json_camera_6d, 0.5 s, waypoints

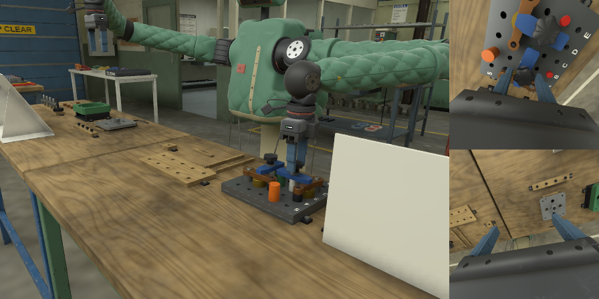R -487 -392 1260, -1 95 31, -64 -24 73, 110. L 179 37 816, -1 95 31, 60 -24 76, 47. Base. Camera 382, 1 -95 -31
{"right": {"position": [-0.487, -0.392, 1.260], "rotation": [-0.766, 0.192, -0.614, -0.643, -0.244, 0.726], "gripper": 0.110}, "left": {"position": [0.179, 0.037, 0.816], "rotation": [-0.799, -0.194, 0.569, 0.601, -0.241, 0.762], "gripper": 0.047}, "base": [0.000, 0.000, 0.000]}

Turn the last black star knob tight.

{"right": {"position": [-0.487, -0.392, 1.260], "rotation": [-0.766, 0.192, -0.614, -0.643, -0.243, 0.726], "gripper": 0.110}, "left": {"position": [0.179, 0.037, 0.816], "rotation": [-0.881, 0.137, -0.453, -0.474, -0.279, 0.835], "gripper": 0.047}, "base": [0.000, 0.000, 0.000]}
